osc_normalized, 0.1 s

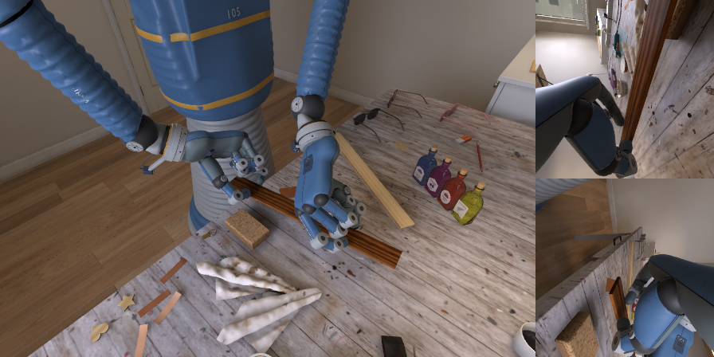R 516 -307 92, 78 13 -61, -16 99 1, 19, tips 30 44 176, 31 106 179, 11 72 101, -19 69 90. L 783 -269 91, 78 12 -61, -15 99 -1, 20, tips 29 -43 176, 31 -106 178, 11 -72 101, -18 -68 90. Camera 930 -667 623, -53 52 -67, 72 69 -4

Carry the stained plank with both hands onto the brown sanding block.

[-0.090, -0.105, -0.002, 0.004, 0.006, 0.051, 0.95, 0.000, 0.000, 0.000, 0.000, 0.000, 0.000, 0.000, 0.000, 0.000, 0.000, 0.000, 0.000, -0.105, -0.046, -0.005, 0.003, 0.001, 0.049, 0.94, 0.000, 0.000, 0.000, 0.000, 0.000, 0.000, 0.000, 0.000, 0.000, 0.000, 0.000, 0.000]
